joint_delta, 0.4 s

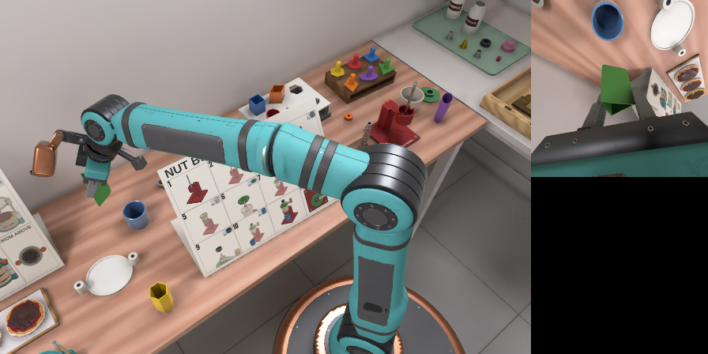R joints -22 4 97 14 58 -33, 710 310 174, 28 33 -90, -77 64 0, 44. Base. Camera -11 463 1006, 42 -43 -80, -72 -70 0

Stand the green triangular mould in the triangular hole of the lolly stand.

R598460532511516461497 B500500500
